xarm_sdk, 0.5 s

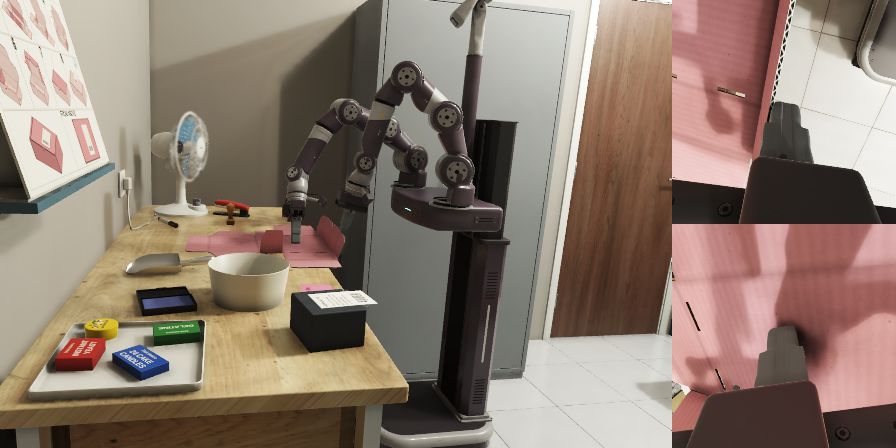R 502 3 876, 5 47 -88, -1 -88 -47, 0. L 367 94 929, 22 -7 -97, -97 -2 -22, 0. Base. Camera 756 1655 1281, -22 -95 -20, -97 22 6
right.set_servo_cartesian([501.9, 2.9, 876.1, -151.9, -2.5, -1.7])
right.set_gripper_position(0)
left.set_servo_cartesian([367.3, 93.9, 929.5, -167.1, -4.2, -90.0])
left.set_gripper_position(0)
base.move(0.0, 0.0, 0.0)

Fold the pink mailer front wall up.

right.set_servo_cartesian([499.8, 3.1, 869.1, -152.3, -2.0, -1.6])
right.set_gripper_position(3)
left.set_servo_cartesian([407.8, 92.5, 926.4, -171.5, -2.3, -89.9])
